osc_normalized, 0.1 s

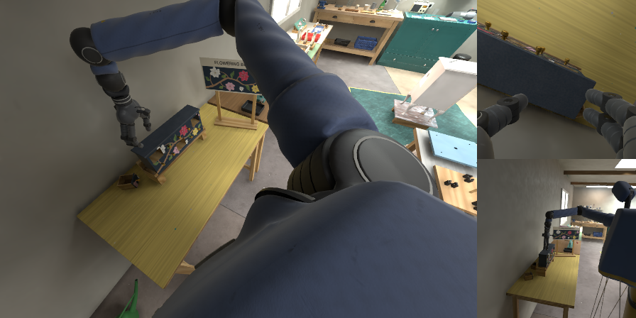R 803 -111 326, 7 6 -100, -61 80 1, 83, tips 0 -53 177, 15 52 178, -15 52 178. Base. Camera 112 -58 853, 43 -42 -80, -70 -71 0

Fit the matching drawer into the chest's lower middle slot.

[0.071, 0.146, -0.044, -0.026, 0.029, 0.055, -0.09, 0.000, 0.000, 0.000, 0.000, 0.000, 0.000, 0.000, 0.000, 0.000, 0.000, 0.000, 0.000]
